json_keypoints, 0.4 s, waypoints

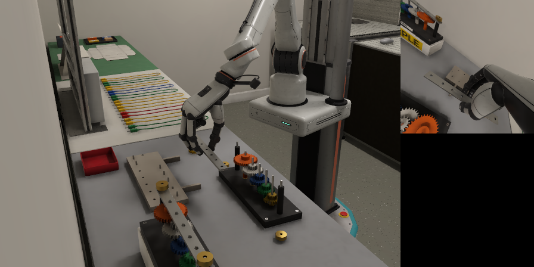R 673 201 920, -1 0 -100, 95 -31 -1, 19, tips 22 46 177, 34 86 178, 9 86 178, -14 60 80, -31 59 72. Base. Camera 1369 1073 1452, -56 -72 -40, -78 63 -3
{"arm": {"points": [674.5, 200.9, 1040.1, 654.4, 207.0, 920.3, 691.6, 195.0, 919.9], "thumb": [21.6, 45.6, 176.6], "index": [33.6, 86.1, 177.8], "middle": [8.6, 85.9, 177.9], "ring": [-14.4, 60.2, 79.7], "little": [-31.1, 59.3, 72.0]}, "base": [0.0, 0.0, 0.000]}

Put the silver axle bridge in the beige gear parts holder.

{"arm": {"points": [693.8, 139.5, 980.1, 682.3, 142.9, 860.1, 705.4, 135.5, 860.1], "thumb": [22.7, 59.4, 172.9], "index": [32.7, 80.0, 176.1], "middle": [8.1, 79.2, 175.2], "ring": [-14.4, 59.9, 79.8], "little": [-30.5, 59.2, 71.9]}, "base": [-0.2, -0.3, 0.000]}
